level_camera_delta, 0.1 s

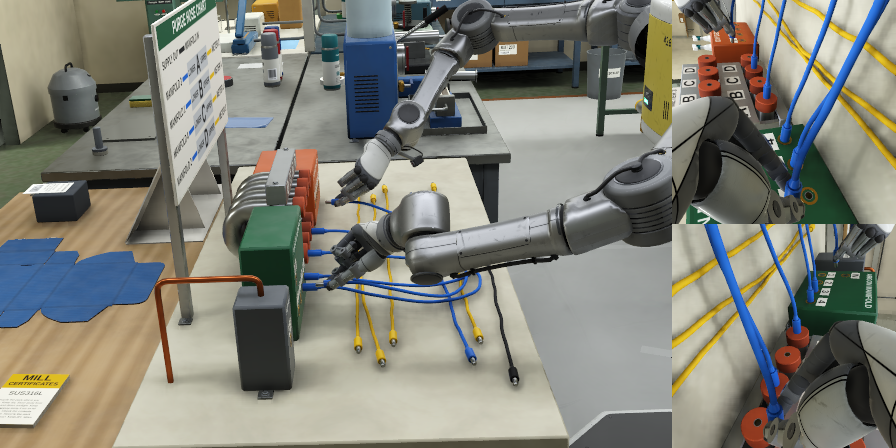R -24 635 1734, -77 63 11, -11 4 -99, 0, tips 17 39 134, 17 63 135, 7 49 68, -11 46 60. L -38 635 1324, -77 63 -6, 5 -4 -100, 1, tips 17 -38 134, 17 -62 135, 7 -48 67, -11 -47 60. Base. Camera 724, -2 37 93, 100 5 0

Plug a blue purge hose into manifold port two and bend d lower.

R490502487500492500499t503530487i505471486m500500499r500499500 L490502518500507500499t503471488i506528486m500500501r500500500 B500500500
